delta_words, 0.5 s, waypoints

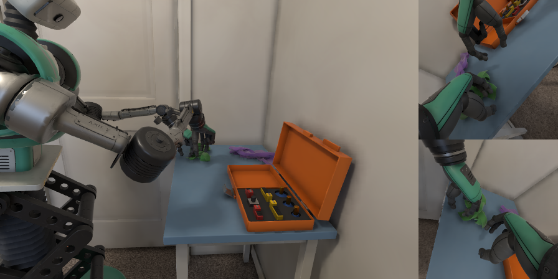R -27 339 882, 0 100 -1, 43 1 90, 45, tips 15 17 124, 24 77 125, 7 77 125, -10 41 66, -22 39 60. L -95 392 982, 4 100 -2, -97 4 23, 26, tips 15 -26 125, 24 -67 126, 6 -68 125, -10 -40 66, -21 -39 60. Base. Camera 1175, 1 31 95, 100 -3 0

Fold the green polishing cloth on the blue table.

R right 0 open 1t500500500r500500500l500500500 L down 6 tipaway 0 open 1t500500500i500500500m500500500r500500500l500500500
